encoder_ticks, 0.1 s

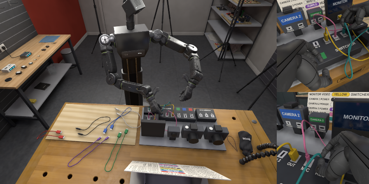R joints 41 1 -54 73 7 -50 89, 610 127 80, 18 65 -74, 97 -26 1, 0, tips 14 30 91, 16 44 92, 6 38 53, -8 36 47, -19 35 43. L joints 40 62 -49 89 99 -52 2, 521 284 101, -23 -46 -85, -95 29 10, 9, tips 15 -24 90, 15 -55 92, 6 -36 62, -8 -34 55, -18 -33 50. Torso joints 848. Base. Camera 1271 -134 925, -73 10 -68, 17 98 -4
2516,2055,1430,2874,2122,1484,3063,0,14,30,91,16,44,92,6,38,53,-8,36,47,-19,35,43,2499,2757,1496,3055,3172,1456,2070,9,15,-24,90,15,-55,92,6,-36,62,-8,-34,55,-18,-33,50,848,0,0,2048

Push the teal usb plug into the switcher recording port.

2514,2051,1429,2854,2119,1500,3063,0,16,42,84,18,33,85,6,38,53,-8,36,47,-18,35,43,2501,2755,1496,3051,3172,1454,2069,9,15,-24,91,15,-55,92,6,-36,62,-8,-33,55,-18,-33,50,847,0,0,2048
